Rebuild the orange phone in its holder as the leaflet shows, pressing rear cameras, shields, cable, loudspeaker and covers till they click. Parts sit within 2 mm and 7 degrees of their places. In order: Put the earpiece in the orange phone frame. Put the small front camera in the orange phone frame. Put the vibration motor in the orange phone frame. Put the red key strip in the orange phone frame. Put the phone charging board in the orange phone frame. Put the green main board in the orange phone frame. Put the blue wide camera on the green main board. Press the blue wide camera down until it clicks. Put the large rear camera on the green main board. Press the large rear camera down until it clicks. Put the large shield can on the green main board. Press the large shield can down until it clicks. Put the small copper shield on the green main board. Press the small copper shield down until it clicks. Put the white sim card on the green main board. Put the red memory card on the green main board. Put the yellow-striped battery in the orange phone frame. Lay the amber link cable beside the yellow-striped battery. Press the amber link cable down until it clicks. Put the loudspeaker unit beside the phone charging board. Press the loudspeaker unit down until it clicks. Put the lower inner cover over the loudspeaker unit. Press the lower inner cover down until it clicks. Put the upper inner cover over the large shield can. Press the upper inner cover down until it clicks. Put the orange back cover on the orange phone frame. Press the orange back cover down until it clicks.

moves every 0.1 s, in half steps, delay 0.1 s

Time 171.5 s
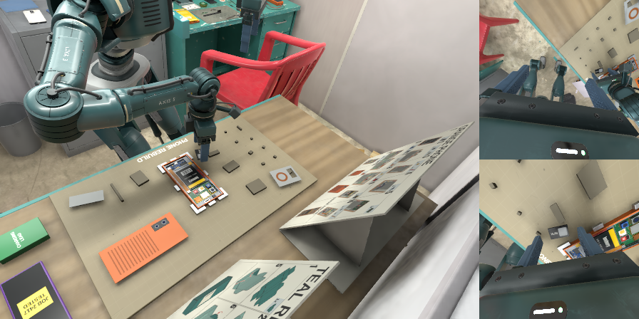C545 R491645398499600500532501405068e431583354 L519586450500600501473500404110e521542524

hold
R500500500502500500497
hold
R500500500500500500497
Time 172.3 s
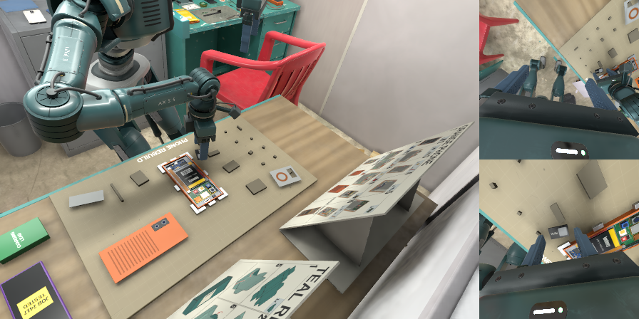C545 R491645398499600501532501405056e431583354 L519586450500600501473500404110e521542524

hold
R500500500500500500497
hold
R500502500500500500497
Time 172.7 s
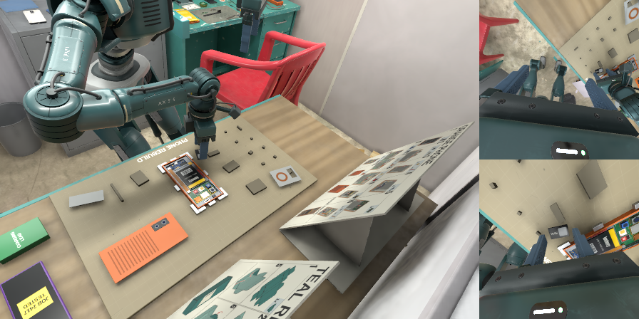C545 R491645398499600501532501405050e431583354 L519586450500600501473500404110e521542524

R500504500
R500508500
R500514500
R500516500
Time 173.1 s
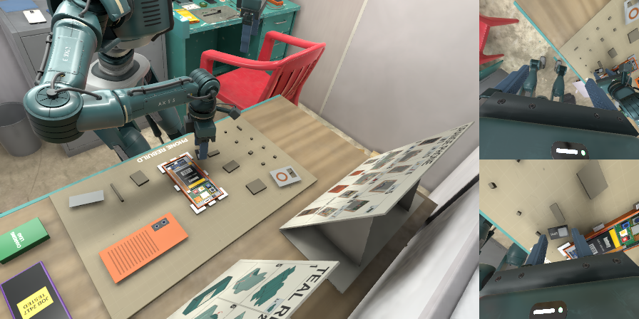C545 R491646398499600501532501405047e431584354 L519586450500600501473500404110e521542524

R500514500
R500510502
R500506502
hold
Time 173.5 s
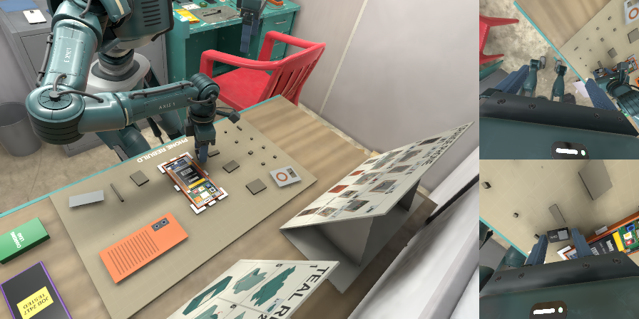C545 R491649398499600501532501405047e431585354 L519586450500600501473500404110e521542524

hold
R500500500500500500460
R500500500500500500460
R500500500500500500460
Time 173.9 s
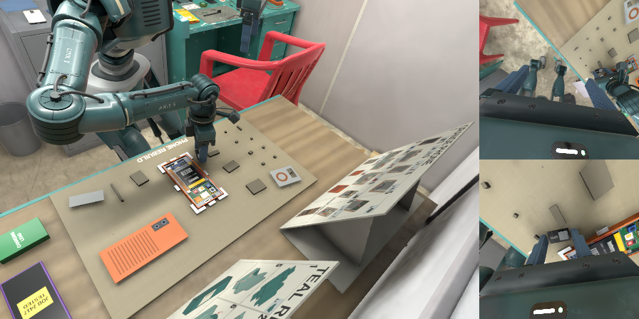C545 R491649398499600501532501405040e431585355 L519586450500600501473500404110e521542524

hold
hold
hold
R500486500
R500474500
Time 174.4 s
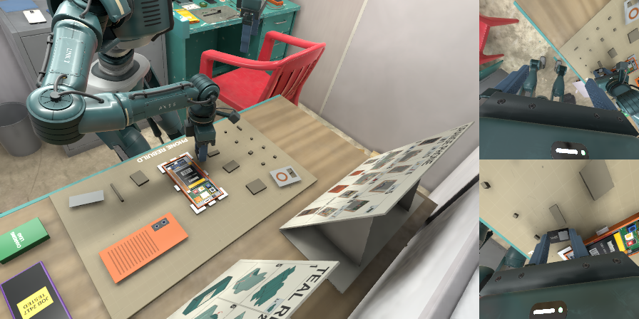C545 R491649398498600501532501405039e431585355 L519586450500600501473500404110e521542524

R500470498500498500500
R498478498500492500500
R494486496500476500500
R490492492500460500500
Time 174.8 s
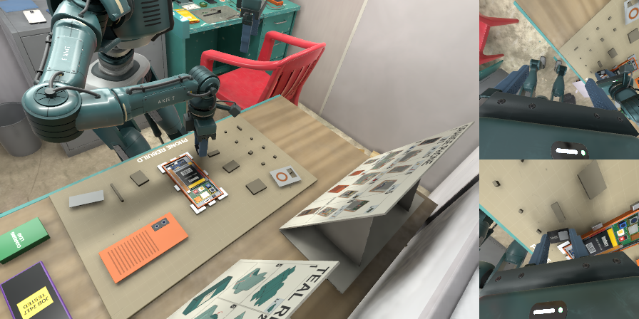C545 R491643398499600501539501408039e430583354 L519586450500600501473500404110e521542524

R484496485500442500500
R483498483500428500500
R479500481500418500500
R479500479500414500500
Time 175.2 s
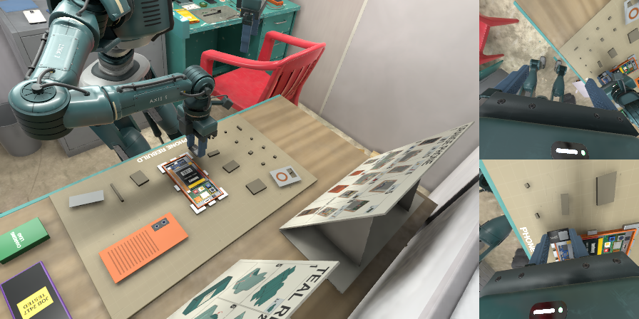C545 R487642395499600500579501438039e425581353 L519586450500600501473500404110e521542524

R479500479500412500500
R479500481500412500500
R479500481500412500500
R479500479500412500500
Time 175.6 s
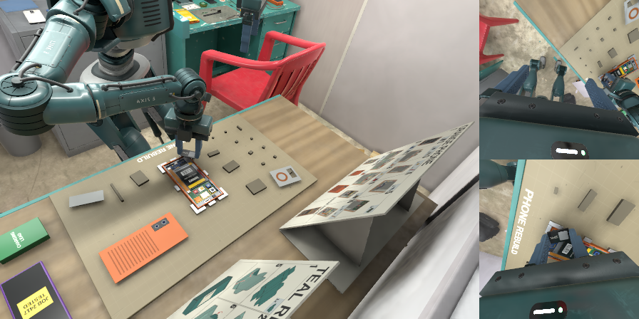C545 R483642390499600500600501498039e419578353 L519586450500600501473500404110e521542524

R479500481500416500500
R479500483500420500500
R482502485500434500500
R488504488500450500500
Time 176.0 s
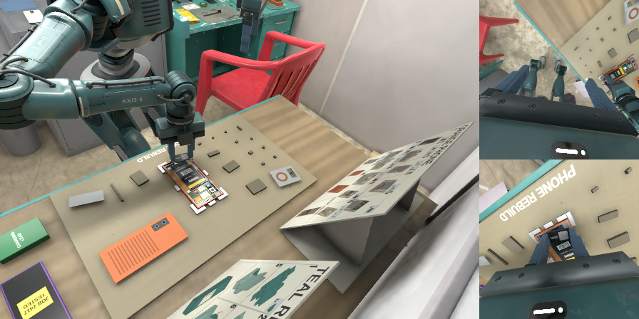C545 R479642387499600499588501548039e414576353 L519586450500600501473500404110e521542524

R492508492500468500500
R496512496500484500500
R498512498
R500510500
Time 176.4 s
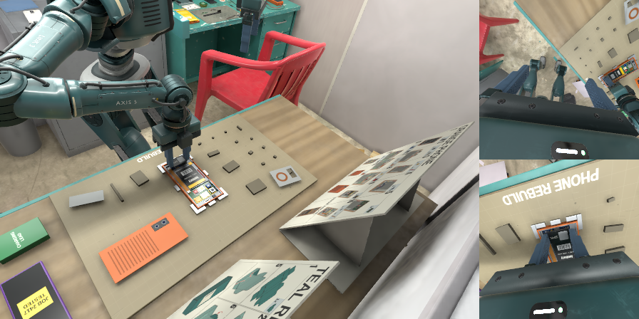C545 R477645385499600499576501564039e412575353 L519586450500600501473500404110e521542524

R500506500500500500500
hold
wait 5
R500502500502500500500
R500504500502500502500
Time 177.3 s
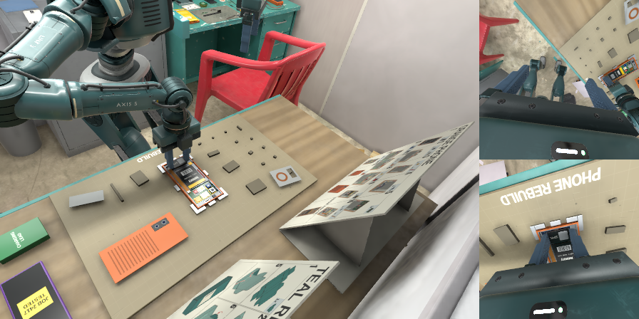C545 R477645385499600499576501564039e412575353 L519586450500600501473500404110e521542524

R500504500
R500504500
hold
R500502500
